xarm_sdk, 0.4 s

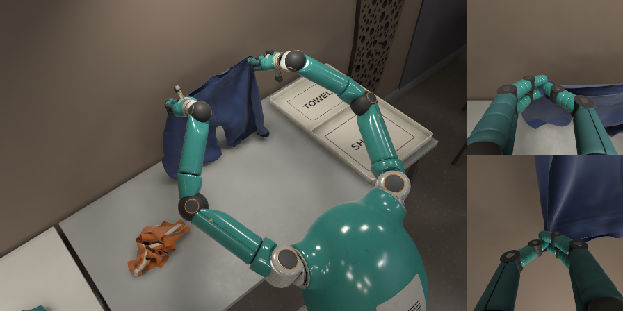R 762 -166 1240, 87 14 -47, -16 99 0, 0, tips 0 -2 145, 12 -2 144, -12 7 149. L 765 188 1233, 88 -1 -48, 0 -100 1, 0, tips 0 4 142, 12 -5 145, -12 -7 145. Base. Camera -383 630 2367, 55 -32 -77, -57 -82 -7
right.set_servo_cartesian([761.7, -166.2, 1239.6, -179.9, 61.8, -170.8])
right.set_gripper_position(0)
right.move_thumb(0.0, -2.2, 145.0)
right.move_index(11.5, -1.8, 143.9)
right.move_middle(-11.5, 7.4, 148.5)
left.set_servo_cartesian([764.5, 188.0, 1233.2, 178.8, -61.3, 1.0])
left.set_gripper_position(0)
left.move_thumb(0.0, 3.5, 142.2)
left.move_index(11.5, -4.7, 144.6)
left.move_middle(-11.5, -6.7, 144.6)
base.move(0.0, 0.0, 0.0)

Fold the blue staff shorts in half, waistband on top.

right.set_servo_cartesian([725.1, -166.7, 1194.4, -180.7, 57.4, -171.6])
right.move_thumb(0.0, 23.1, 128.3)
right.move_index(11.5, -16.7, 135.2)
right.move_middle(-11.5, -19.4, 134.4)
left.set_servo_cartesian([727.1, 188.7, 1189.6, 178.9, -57.2, 0.9])
left.move_thumb(0.0, -15.5, 130.2)
left.move_index(11.5, 11.0, 136.4)
left.move_middle(-11.5, 9.0, 136.5)
base.move(-0.1, 0.1, 0.0)
